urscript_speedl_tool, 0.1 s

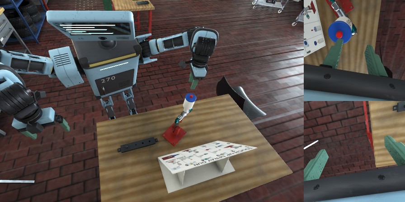R -384 539 263, 0 100 1, 96 0 29, 110. L 228 523 543, 0 100 -1, -3 1 100, 44. Base. Camera 907, 3 78 62, 100 -3 0

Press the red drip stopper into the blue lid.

speedl(in_tool([0.000, 0.000, 0.000, 0.00, 0.00, 0.00]), a=5) # right
rq_move(0) # right
speedl(in_tool([0.022, 0.169, -0.044, 0.00, 0.00, 0.00]), a=5) # left
rq_move(154) # left
set_base([0.000, 0.000, 0.00])
